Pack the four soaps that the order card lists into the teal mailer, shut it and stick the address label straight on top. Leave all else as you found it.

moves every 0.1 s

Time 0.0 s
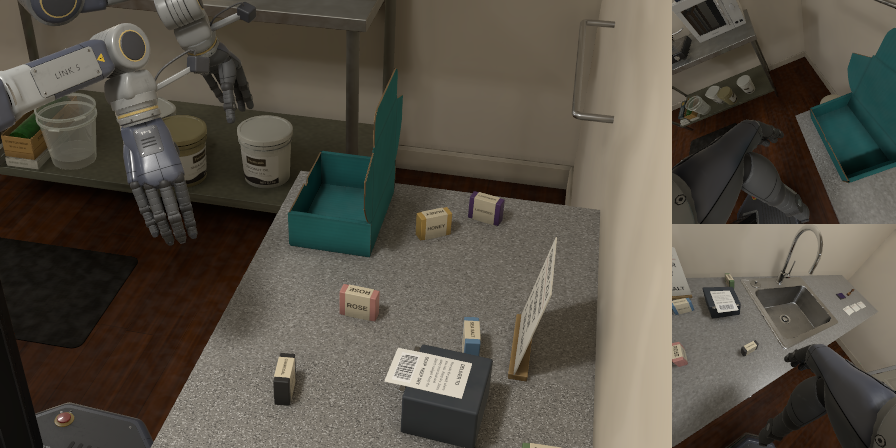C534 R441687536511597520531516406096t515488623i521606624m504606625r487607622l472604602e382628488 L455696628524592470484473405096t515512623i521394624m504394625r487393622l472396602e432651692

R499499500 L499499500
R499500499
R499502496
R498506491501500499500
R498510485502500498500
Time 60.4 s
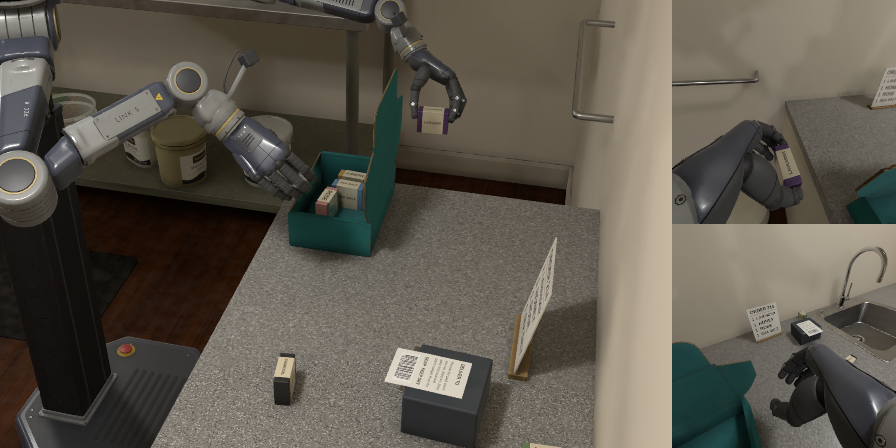C534 R484702583556576533551500414030t515524624i521570625m504569625r487570621l472572609e382684545 L550725679489578438401500517059t515492624i521418625m504417625r488424622l472422610e458678745

hold
hold
hold
hold
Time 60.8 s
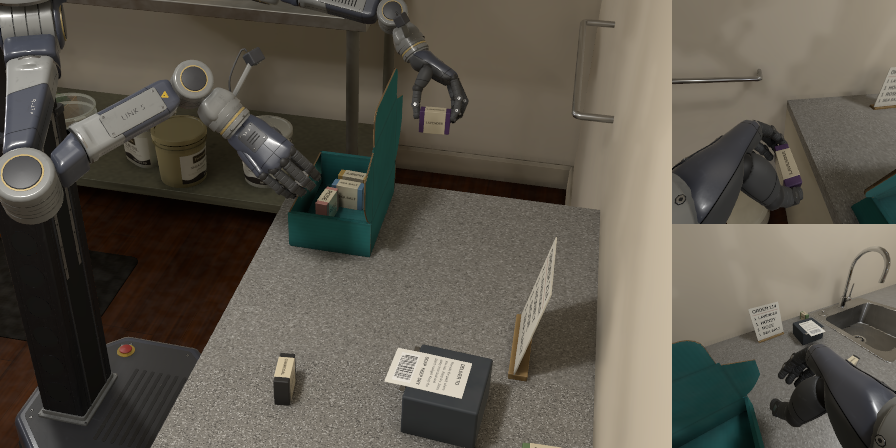C534 R486702585555577532551500414030t515524624i521570625m504569625r487570621l472572609e382684545 L551726681489577438401499517059t515492624i521418625m504417625r488424622l472422610e458678745

hold
hold
hold
hold
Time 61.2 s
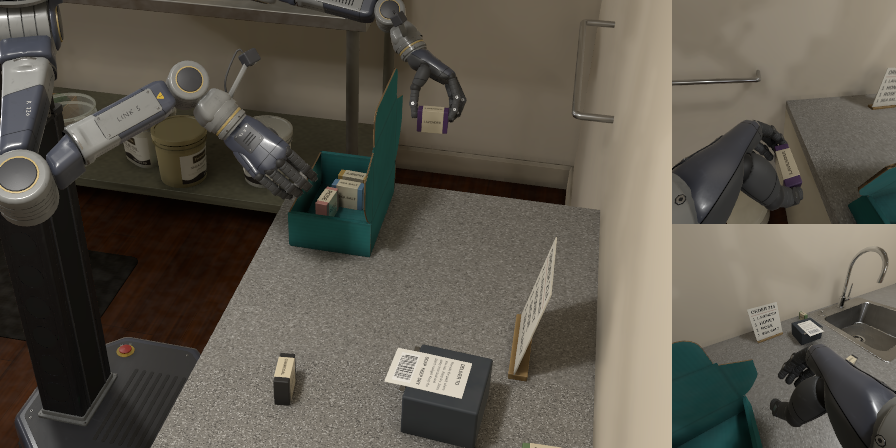C534 R484702584555577533551500414030t515524624i521570625m504569625r487570621l472572609e381685545 L550726680489578438402500517059t515492624i521418625m504417625r488424622l472422610e458678745

hold
L483494500
L466489498
L455486498e476497534
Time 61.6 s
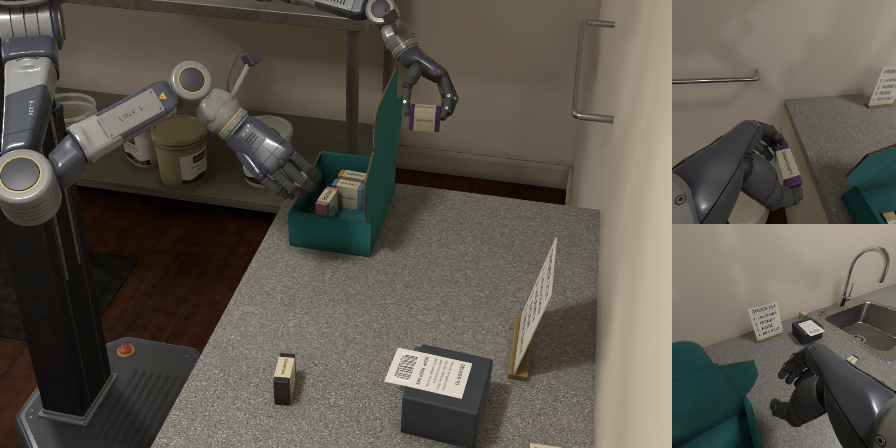C534 R485702584555577533551500414030t515524624i521570625m504569625r487570621l472572609e381685545 L544724680489578438401500517059t515492624i521418625m504417625r488424622l472422610e453678752

L451485497e475493533
L450485496e475492529
L451486492e478491524
L453488484e484491517
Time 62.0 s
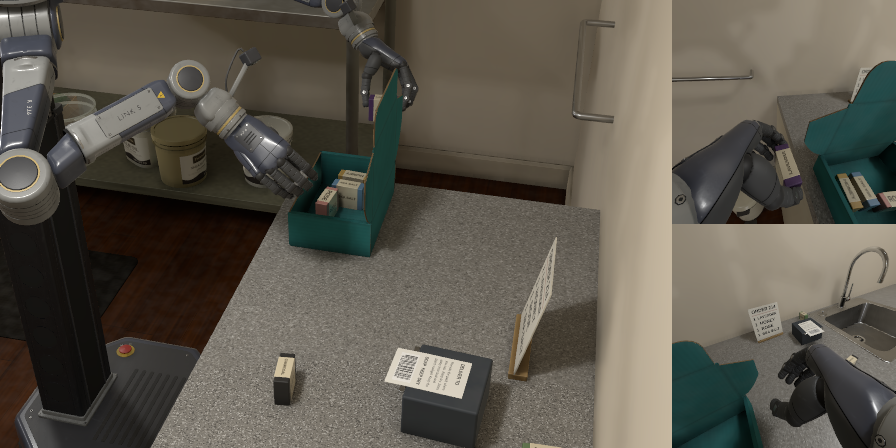C534 R485702584555577533551500414030t515524624i521570625m504569625r487570621l472572609e381685545 L522718679490578438401500517059t515492624i521418625m504417625r488424622l472422610e442674766

L456491476e491494510
L463494466e501501499
L471498459e510509488
L481502453e517516478
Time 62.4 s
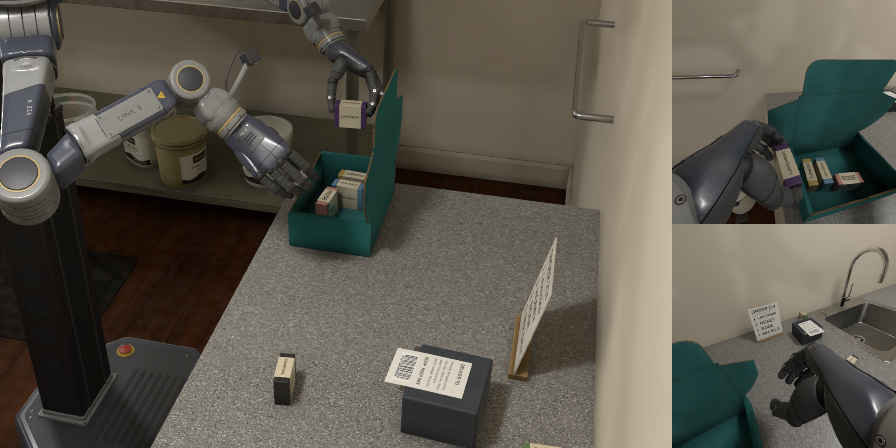C534 R485702584555577533551500414030t515524624i521570625m504569625r487570621l472572609e381684545 L506715665489578438401500517059t515492624i521418625m504417625r488424622l472422610e441675766

L488505451e521520470
L492506450e522520465
L493506450e522518462
L493506450e520515460
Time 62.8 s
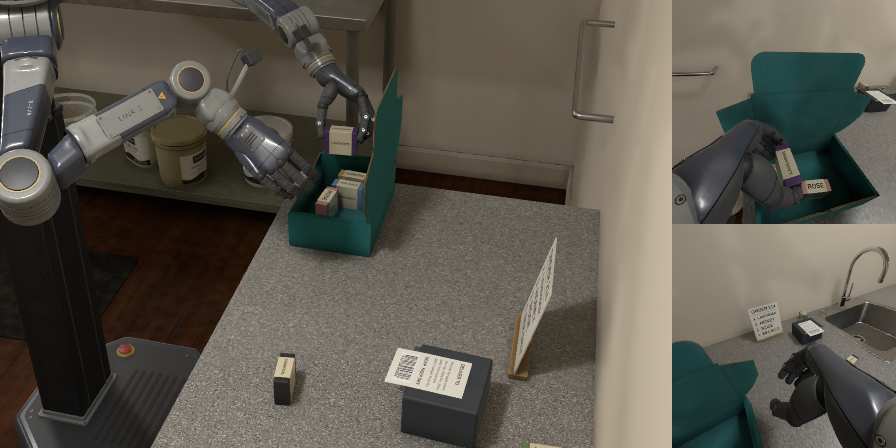C534 R485702584555577533551500414030t515524624i521570625m504569625r487570621l472572609e382685545 L502718642489578438402500517059t515492624i521418625m504417625r488424622l472422610e450684751

L493506451e518513459
L492506452e516510458
L493506453e514507458
L494505459e511504462
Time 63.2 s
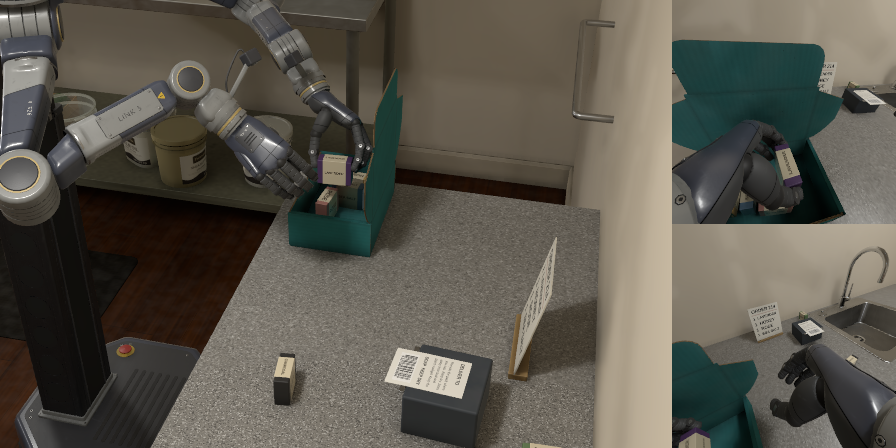C534 R485702584555577533551500414030t515524624i521570625m504569625r487570621l472572609e381684545 L499721620489578438402499517059t515492624i521418625m504417625r488424622l472422610e457688733

L495503468e508502470
L497501483e504501483
Le501500495
hold
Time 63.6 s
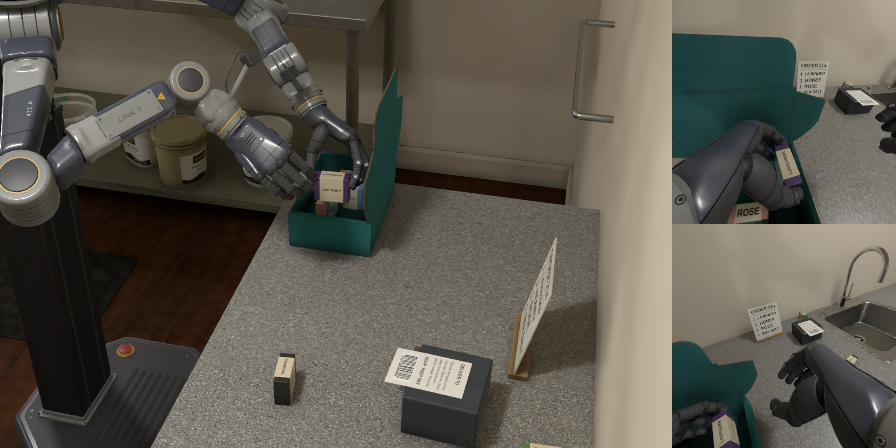C534 R485702584555577533551500414030t515524624i521570625m504569625r487570621l472572609e381684545 L498722611489578438401500517059t515492624i521418625m504417625r488424622l472422610e459689724

hold
hold
hold
hold
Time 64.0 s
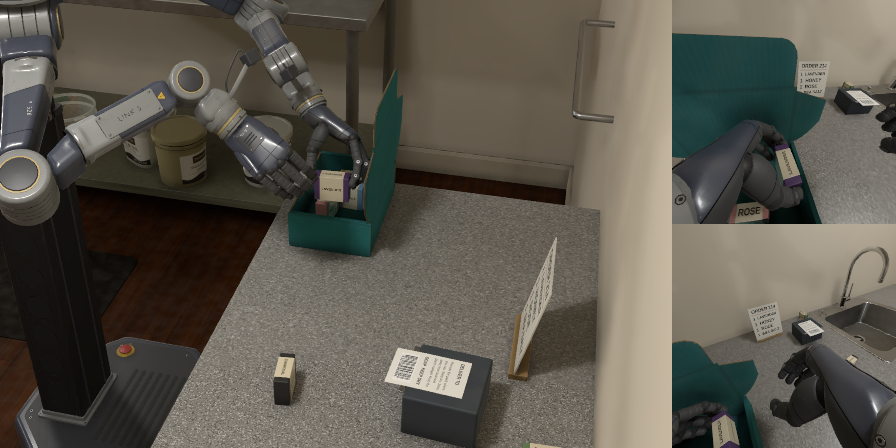C534 R485702584555577533551500414030t515524624i521570625m504569625r487570621l472572609e381684545 L498722611489578438401500517059t515492624i521418625m504417625r488424622l472422610e459689725

L499500502
hold
hold
hold
L499512500
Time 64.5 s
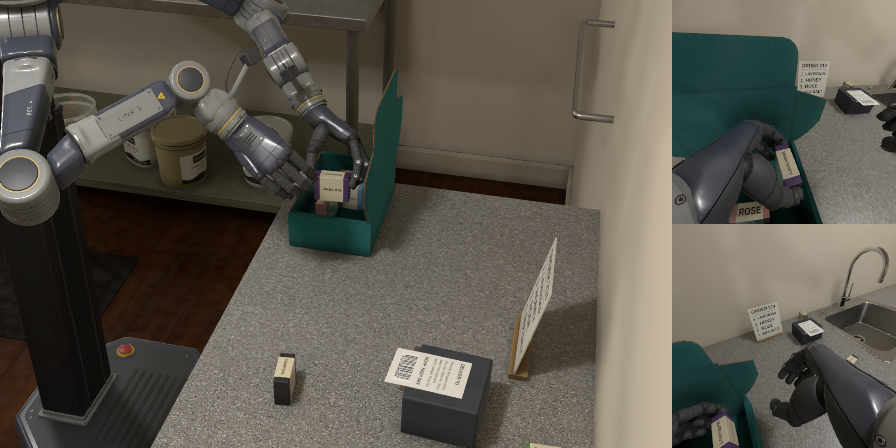C534 R485702584555577533551500414030t515524624i521570625m504569625r487570621l472572609e381684545 L498723611489578438401500517059t515492624i521418625m504417625r488424622l472422610e459689725

L499525499
L498529499e493511496
L499528501e494510497
L499527501e493510496
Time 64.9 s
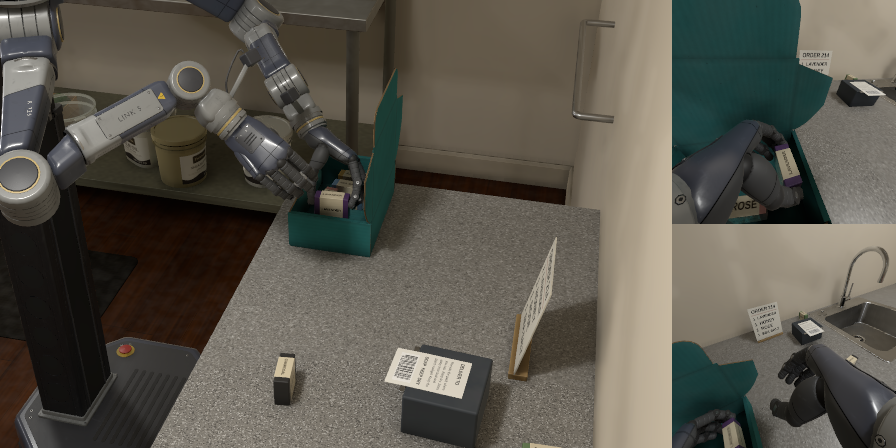C534 R485702584555577533551500414030t515524624i521570625m504569625r487570621l472572609e381685545 L498735611489578438402500517059t515492624i521418625m504417625r488424622l472422610e456694724

L499525501e493509496
L499520501e494507496
L499515501e496505497
L499507501
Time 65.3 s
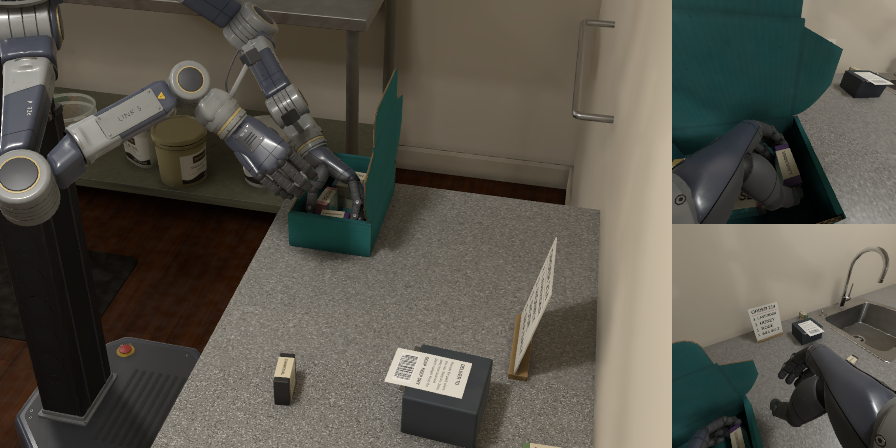C534 R485702584555577533551500414030t515524624i521570625m504569625r487570621l472572609e381684545 L497745611489578438402500517059t515492624i521418625m504417625r488424622l472422610e453697722

hold
hold
L499499501
Lt500489500i499507500m501504500
Lt500496500i500502500m500501500
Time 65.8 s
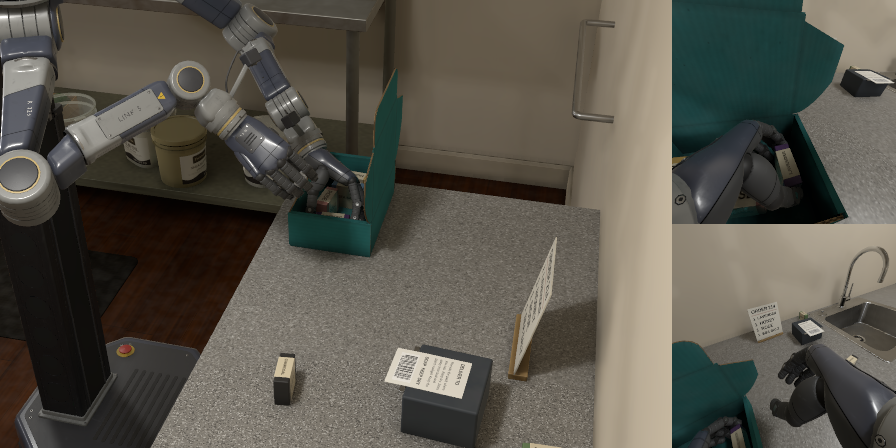C534 R485702584555577533551500414030t515524624i521570625m504569625r487570621l472572609e381685545 L498745611489578438401500517060t515492624i521418625m504417625r488424622l472422610e453698722

Lt500501500i500499500m500499500r500499500l500499500
Lt500502500i500498500m500498500r500497500l500497500
Lt500503500i500497500m500497500r500496500l500496500
Lt500504500i500496500m500496500r500495500l500496500
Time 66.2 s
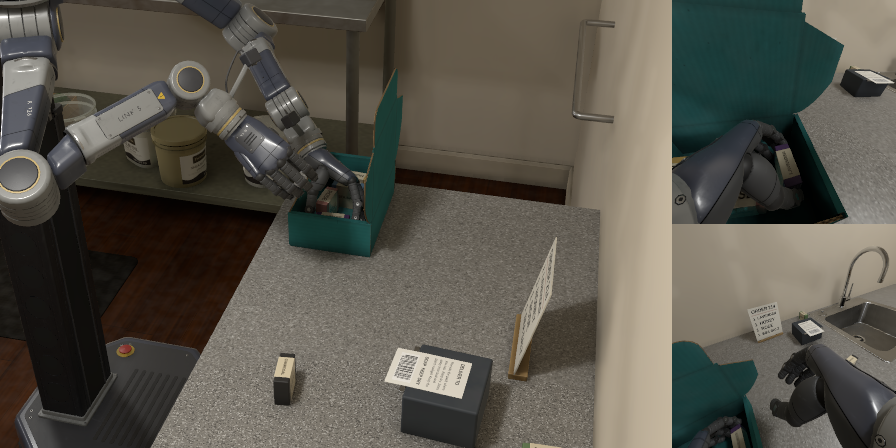C534 R485702584555577533551500414030t515524624i521570625m504569625r487570621l472572609e381685545 L497745611489578438401500517065t515495624i521415625m504414625r488420622l472418610e453698722

Lt500504500i500494500m500494500r500487500l501492500
Lt500502500r500489500l501493499
hold
Ll500497499
L499500501l500498500
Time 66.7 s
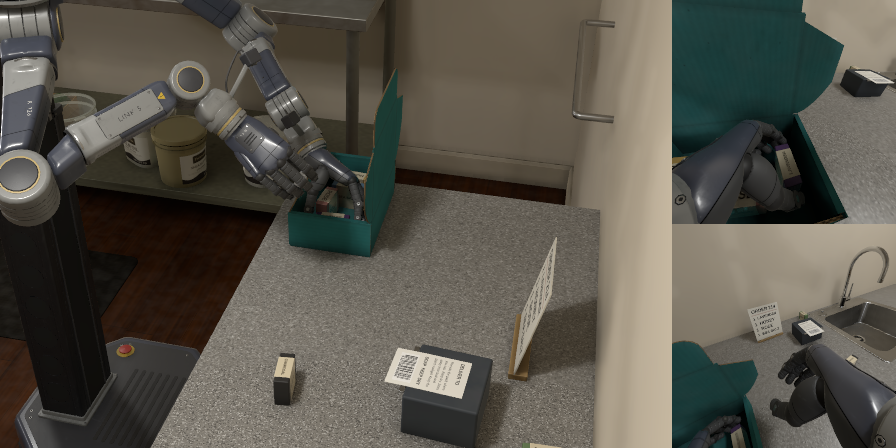C534 R485702584555577533551500414030t515524624i521570625m504569625r487570621l472572609e381685545 L498745611489578438401500517073t515498624i521410626m504409625r488409622l473409608e453697722

hold
Ll500499500
Ll500498499
hold
R500499501 L499496501
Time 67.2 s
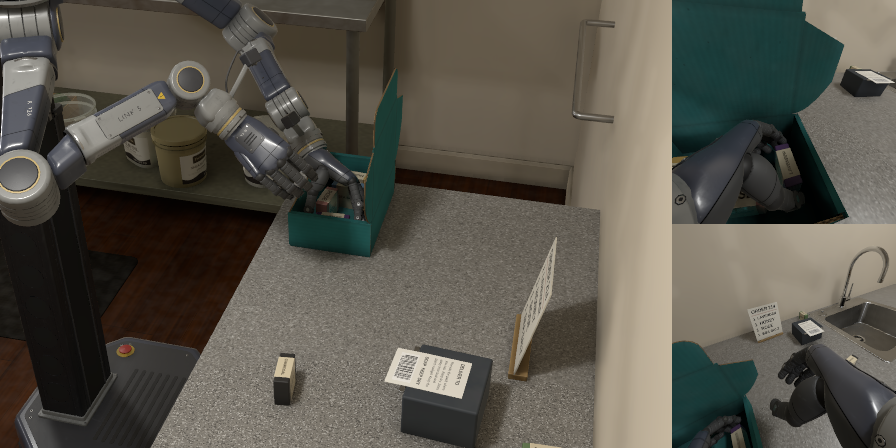C534 R485702584555577533551500414030t515524624i521570625m504569625r487570621l472572609e381685545 L497745611489578438401500517073t515498624i521410626m504409625r488409622l473409609e453698722

R504497500500497500500 L499482501
R510494499500494500500 L500465501l499497499
R514493498500493500500 L500454502e515481505
R515492497500492500500 L499450504e517477506
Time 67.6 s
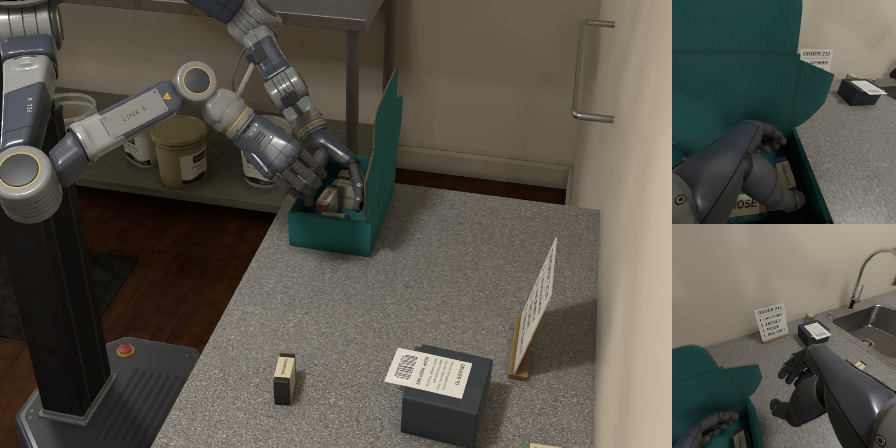C534 R489700583553577537557500418030t515524624i521570625m504569625r487570621l472572609e383682544 L498732611489578438401500517073t515498624i521410625m504409625r488409622l473409609e456693724

R517491497500490500500 L500449511e514477511
R518490497500490500500 L502450519e511477517
R518490497500490500500 L503454526e507477523
R518490498500490500500 L503457531499501500500e504477526
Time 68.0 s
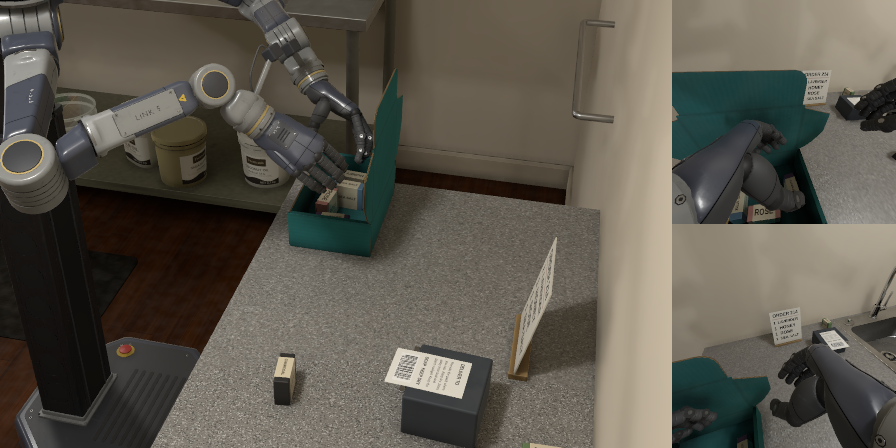C534 R497697581546577545569501428030t515524624i521570625m504569625r487570621l472572609e387675541 L499710618489578438401500517073t515498624i521410625m504409625r488409622l473408608e461683731

R518490498500491499500 L503457532499502500500
R517491497500491499500 L503458533
R514492497500490500500 L504458532
R509493497500490500500e507488498 L504458532500501501500e497476524
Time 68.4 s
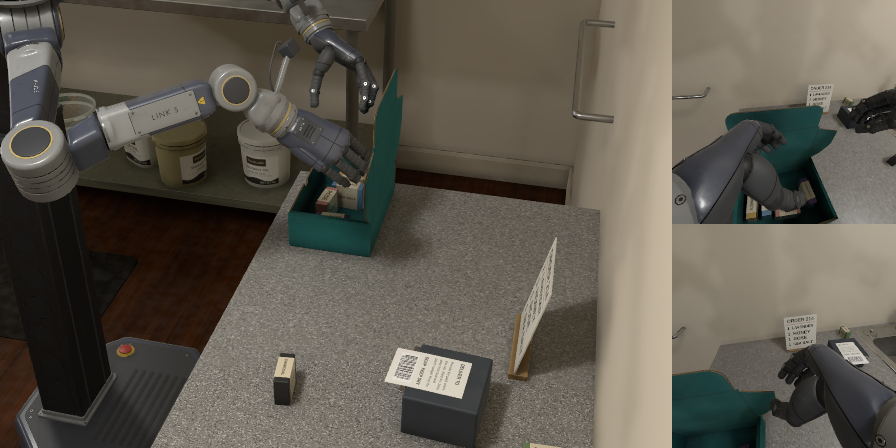C534 R504693580539577551579501439030t515524624i521570625m504569625r487570621l472572609e391670541 L501691633488577438402500518073t515498624i521410625m504409625r488409622l473408608e461674743

R501497497500490499500e500492498 L506460534500502501500e495476524
R493501497500490499500 L511465537e492482523
R489503498500490500500 L520479538499502500500e489492520
R490504499500490500500 L528495539e488501516
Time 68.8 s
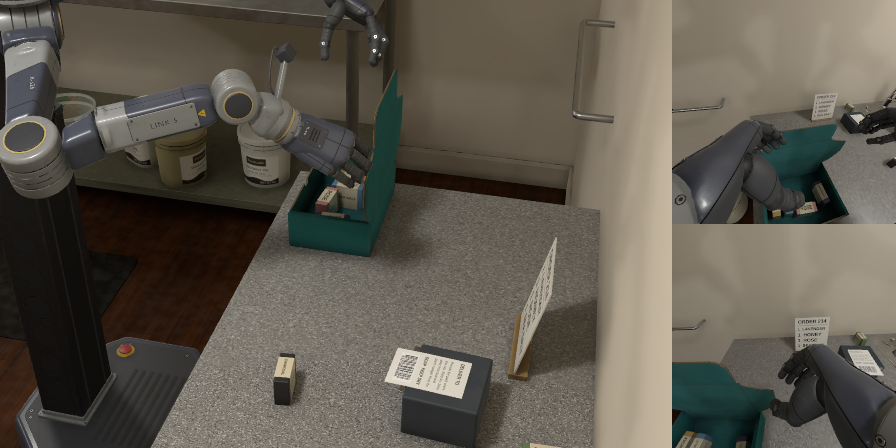C534 R503693579531576557588500452030t515524624i521570625m504569625r487570621l472572609e389668540 L507677648486577438402500521073t515498624i521410625m504409625r488409622l473408608e457666754

R499504501500490500500 L533512534
R508504502500491500500 L536524528500501500500
R513504503500491500500 L536531524500502500500
R515503503500492500500 L534532522
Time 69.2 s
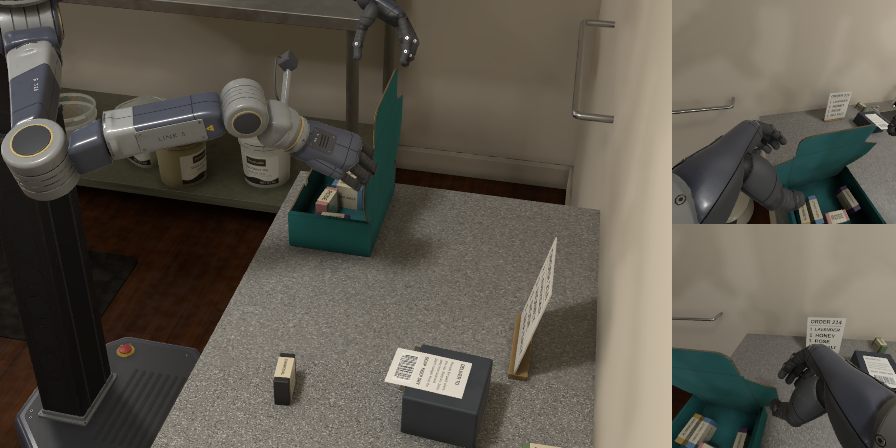C534 R505695580522576561594501466030t515524624i521570625m504569625r487570621l472572609e393670541 L523686662484577438403499523073t515498624i521410625m504409625r488409622l473408608e454672755

R513501503500493500500 L528528518
R509501503500495500500 L520521515500500500500
R504500502500497500500 L510511509e502502496
Le502498499
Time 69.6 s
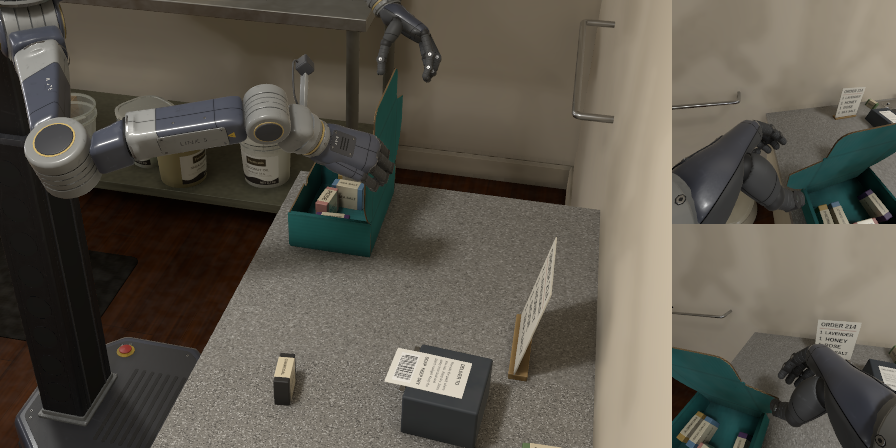C534 R510696581516576563596501474030t515524624i521570625m504569625r487570621l472572609e399670543 L533696668484576437403499524073t515498624i521410625m504409625r488409622l473408608e454676753

hold
R498499499
hold
hold
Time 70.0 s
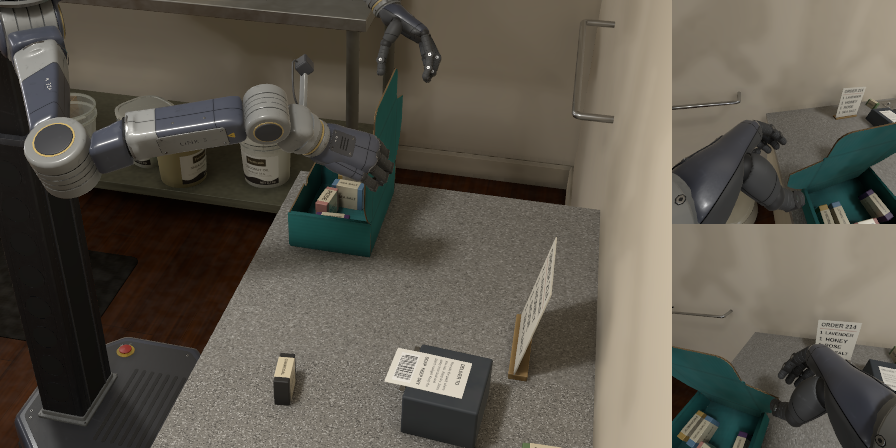C534 R510696580516576563596501474030t515524624i521570625m504569625r487570621l472572609e399670543 L533696668484576437403499523073t515498624i521410625m504409625r488409622l473408608e454675753

hold
hold
hold
R500507508 L497507493t500492500i500508500m500508500r500508500l500509501
R502515515 L495515487t500488500i500512500m500512500r500512500l500513501
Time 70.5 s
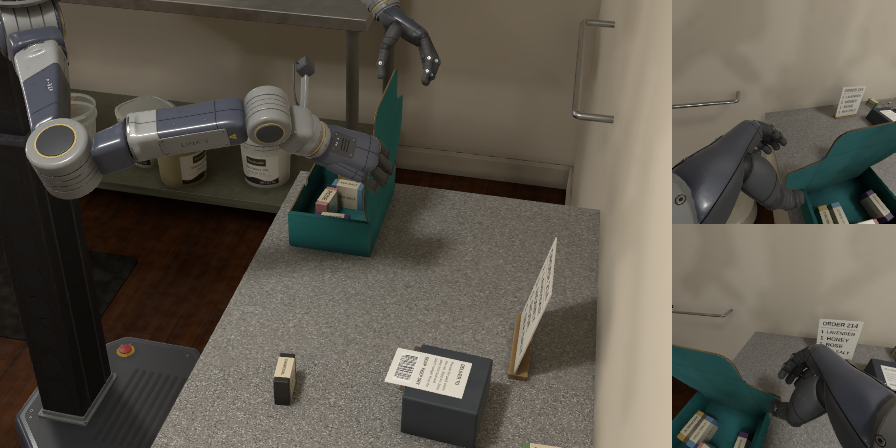C534 R510698583516576563596501474030t515524624i521570625m504569625r487570621l472572609e399671544 L532698666484576437403499523065t515494625i521414626m504414626r488413622l473414610e454676752

R503519517500499500500e507507506 L494519485500501500500t500489500i500511500m500512500r500512500l500512500
R503518516e508506506 L495518486t500490500i500512500m500512500r500512500l500510499
R503516514e507506506 L496516488t500490500i500510500m500511500r500510500l500504500
R501514512 L496513490t500490500i500506500m500506500r500505500l500505500
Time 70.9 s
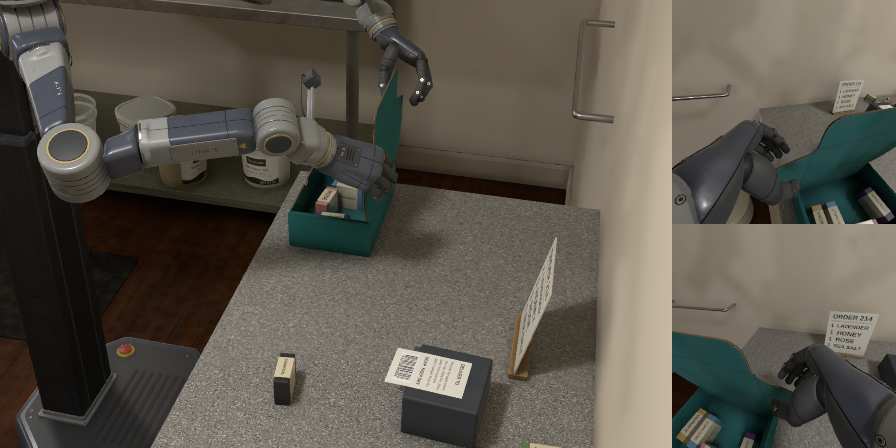C534 R512706589516576563597501474030t515524624i521570625m504569625r487570621l472572609e401674546 L530706660483576438403499524037t515480625i521429626m504429626r488428622l473426609e454680749

R500507508 L496507494500500499500t500500499m500501500r500503500
R499501503500499500500 Lt500495499i500505499m500503499l500502500
L499499501t500499500i500501500m500501500
R499499500 Lt500493499i500503499m500502499
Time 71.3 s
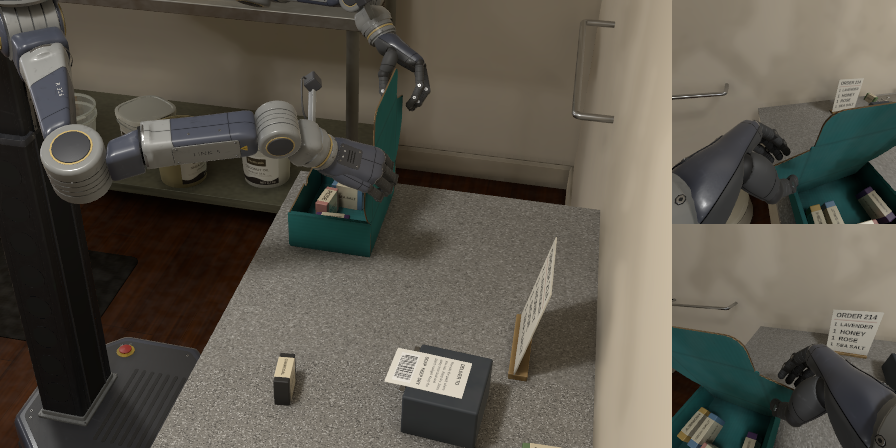C534 R512707590515576563597501475030t515524624i521570625m504569625r487570621l472572609e402675547 L530707659484577438403500524030t515476624i521432625m504431625r488430622l473428609e454681749

Rt500504500i500496500m500496500r500496500l500496500 Lt500498500i500503500m500504500r500504500l500504500
Rt500505500m500495500r500495500l500495500 Lt500497500i500504500m500505500r500505500l500505500
Rt500505500i500495500m500495500r500495500l500495500 Lt500498501r500505500l500505500
Rt500505500i500495500m500495500r500495500l500494500 Li500504500m500505500r500505500l500505500
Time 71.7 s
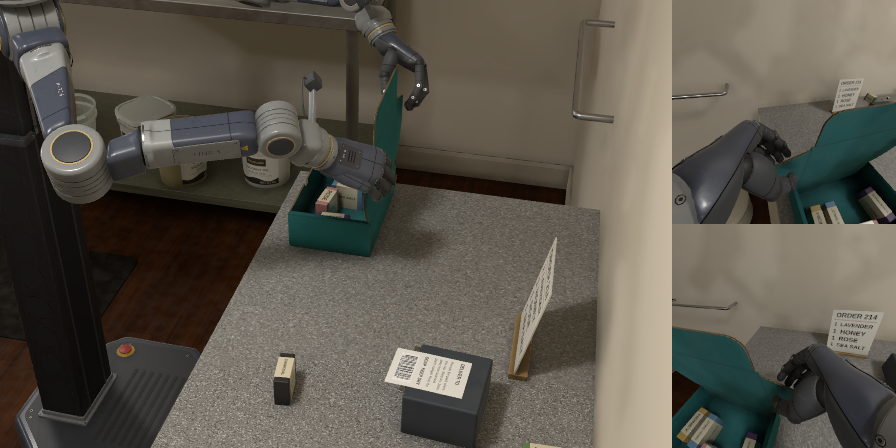C534 R512707590515576563597501475020t515529624i521565625m504564625r487565621l472567609e402675547 L530707659484576438403499524022t515473624i521436625m504436625r488435622l472433609e454681749

Rt500504500i500495500m500495500r500495500l500494500 Lt500497500i500504500m500505500r500505500l500505500
Rt500504500i500495500m500495500r500495500l500494500 Lt500495500i500504500m500505500r500505500l500505500
Rt500504500i500495500m500495500r500495500l500494500 Li500504500m500505500r500505500l500505500
Rt500504500i500495500m500495500r500495500l500494500 Lt500496500i500504500m500505500r500505500l500505500
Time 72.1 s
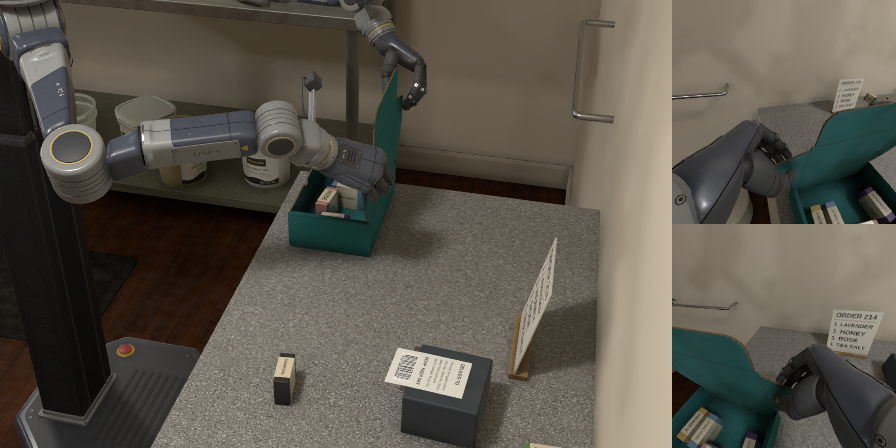C534 R512707590515576563597501475009t515534624i521558625m504558626r487559622l472559610e402675547 L530707659484576438403499524011t516468624i521441625m504442625r488441622l472440609e454681749

Rt500505500i500495500m500494500r500495500l500494500 Lt499495500i500504500m500505500r500505500l500505500
Rt500505500i500495500m500494500r500495500l500495500 Lt499495500i500505500m500505500r500506500l500505500
Rt500505500i500494500m500495500r500495500 Lt500495500i500505500m500505500r500505500l500505500
Rt500501499i500499499m500499499r500494500l501496500 Lt500495500i500505500
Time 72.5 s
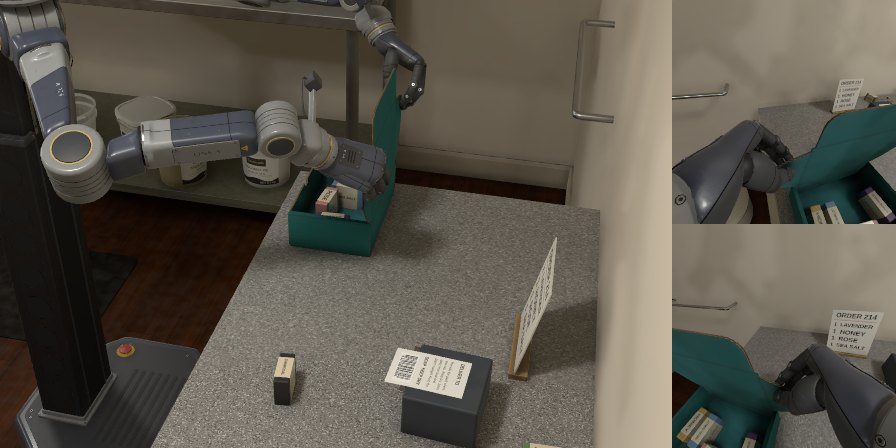C534 R512707590515576563597501475000t515537625i521553626m503553626r487553622l472553610e402675547 L530707659484576438403500524001t515463625i521446625m504448626r487447622l472446609e454681749

Rt501507497i500497498m501498498 Lt500498499i500501499m500501499r500505500l500504500
Rt501514495i500495497m501497498r501498499 Lt501492497i500502498m500502498
Rt502517493i500494497r501497499 Lt502486495i499505498m500503498r500503499
Rt501516494m500497498 Lt502484494i499506498m500504498r501504498
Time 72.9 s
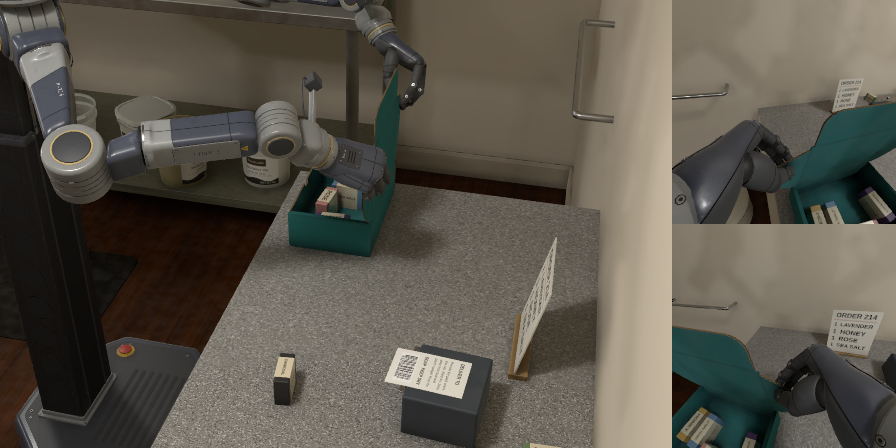C534 R512707590515576563597501475000t516539624i521553625m504553625r487551622l473551610e402675547 L530707659484577438403500524000t515462624i521448625m504448625r487450623l472449609e454681749

Ri499493497m500496498r501497499l500499500
Li500507497m500504498l501501500
hold
hold
Lt501485495
hold
hold
R498498500
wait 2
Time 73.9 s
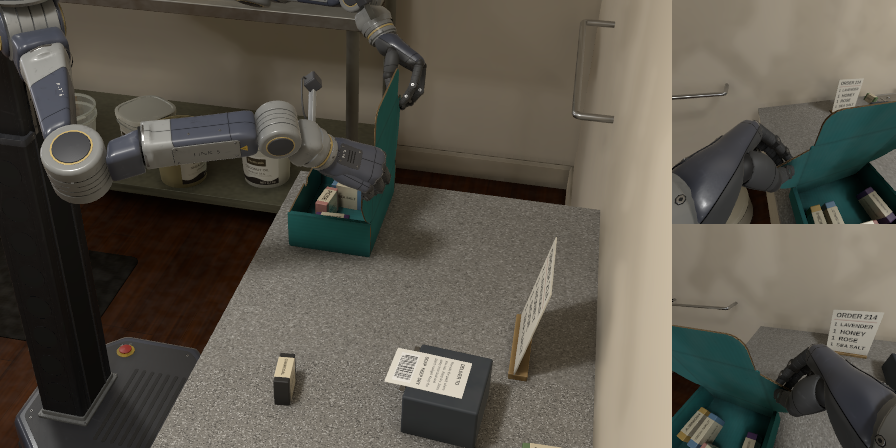C534 R512707590515576563597501475000t515539624i521553625m504552625r488551622l473550610e402675547 L530707659484576438403500524000t515461624i521448625m504448625r487450622l473450609e454681749

R495499501499506499500 L495500501500494500500
R492499503499512499500 L492500501500489500500
R489499504499515500500 L489500501501486499500
R489500505500516500500 L487500501501483499500e493504506
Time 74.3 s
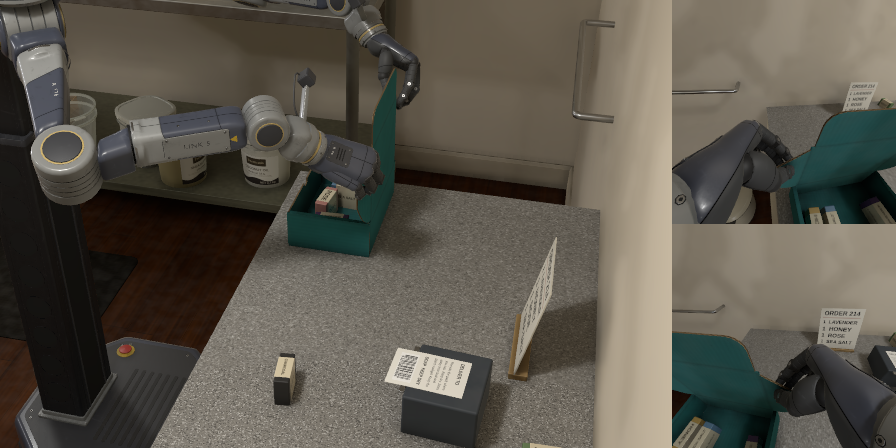C534 R510707591525577558592500461000t515539624i521553625m504552625r488552622l473550610e398674545 L528707659494577437401500511000t515461624i521448625m504448625r487449623l473450609e451682751

R490500506500517499500i500494498r500496498e495505500 L487500501500483499500e493508502
R490500507500517499500 L488501500499483499500e493514496
R490500507500517499500 L488501498499483500500t500485494i499505498r501506497
R489501508501518499500t502514495r501494497 L487502498499483500500
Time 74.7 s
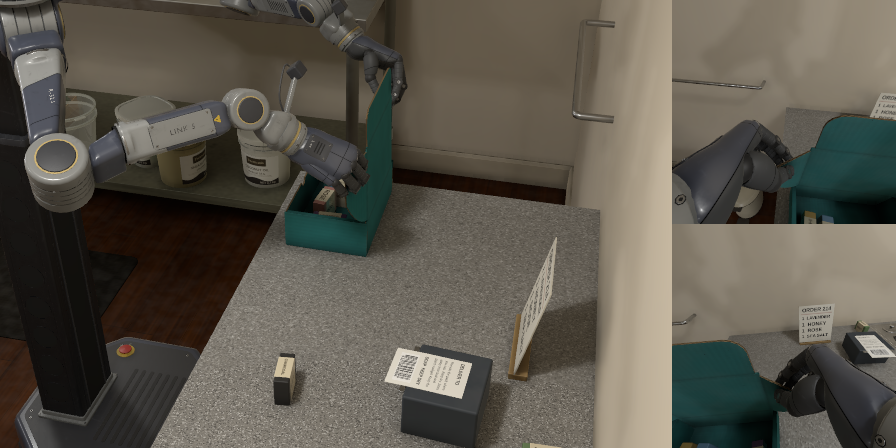C534 R507707593540577549579498439000t515539624i521552625m504553625r487552622l473550610e395679546 L524708659512577437401502484000t515461624i521448625m504448625r487449623l473450609e447688751

R489502509502518499500 L487502497499482500500
R490502510502517500500e507518514 L486502497498482501500
R490502511502517500500e509515514 L486503496497483501500
R490503511503517499500e510516517 L487504496497483500500
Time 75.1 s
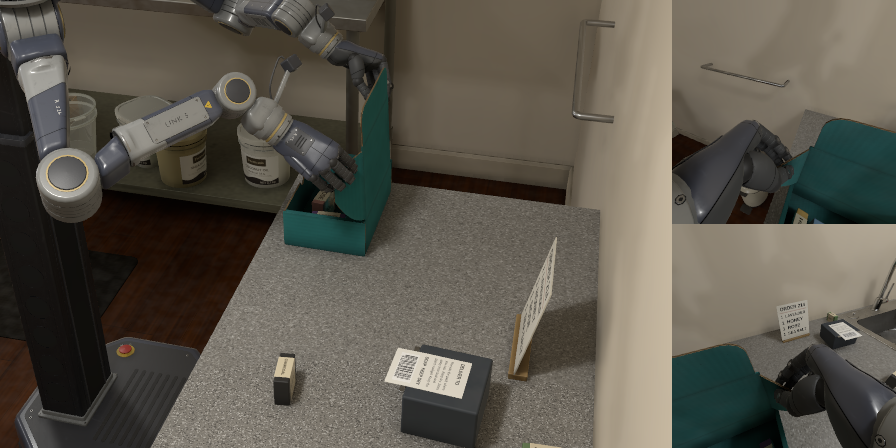C534 R503708595554575538560498420000t515539624i522553625m504553625r487551622l473550610e397688552 L519708659529575440409502458000t515461624i521447625m504448625r487450622l473450609e444696744

R490504512504517499500e510516518 L487505495496483501500
R491505512505517499500e512515519 L486505494495484501500
R491505513505516498500e511515519 L486506494495484501500
R491506513506516498500e510514519 L487507494494484501500
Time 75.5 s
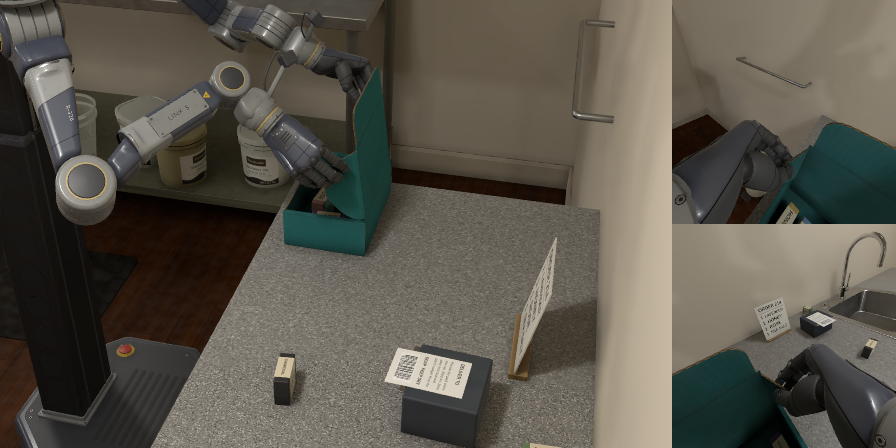C534 R499709599565571528537502407000t516539624i522553625m504552625r487550621l473550610e400695560 L515709657544570444423498437000t515461624i521447625m504448625r487450622l473450609e443702736

R491507513507516497500e509514520 L487508494493485501500
R490509513507515496500e506514520 L486509494492485500500
R489511514507513495500 L484512494491486499500
R487515514507512494500 L483515495491488498500
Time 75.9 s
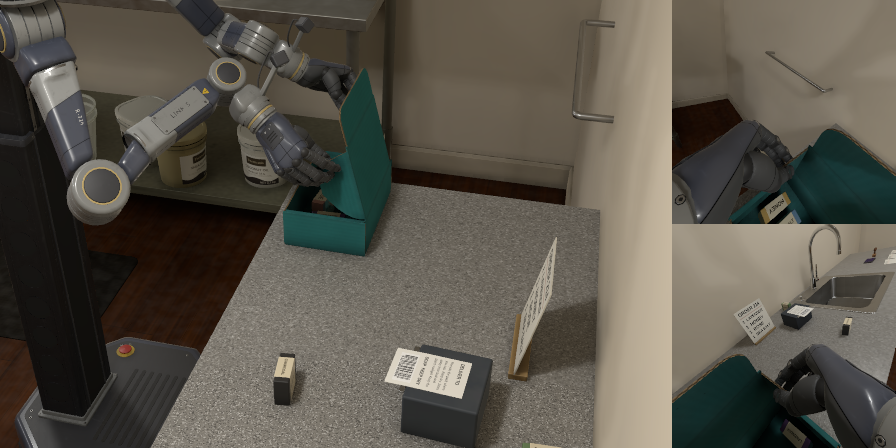C534 R496711602576562518515510402000t516539624i522553625m504552625r487549621l473550610e402701568 L510711656558562448440490421000t515461624i521447625m504448625r487451622l473450609e440707729

R483523513504509490500r501498499 L479523498492492494500e474516497
R480529511500505487500e467524516 L478529500494495489500e463518506
R482529508495500489500e461522515 L481529502499499487500e464515509
R487526505491497493500e466516511 L486526502504503488500
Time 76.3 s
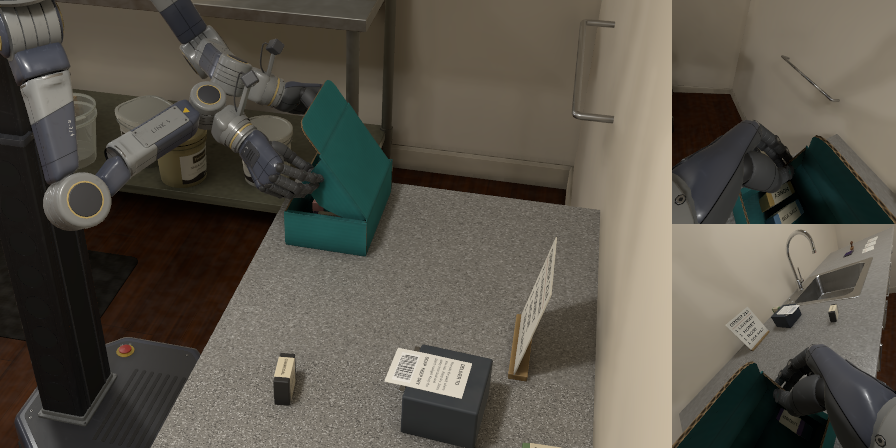C534 R488719606588547510508507401000t516539624i522554625m504553625r488549621l473550610e389711574 L502720657572547449445493417000t515461624i521447625m504448625r488452621l473450609e426714730

R492520503490496496500e477508506 L492520502506504492500
R495514502492497498500e487504502 L495514501507504495500
R498509502495498500500r500500499e494501501 L498508500t499485495i500508498r500501499
Re498501501
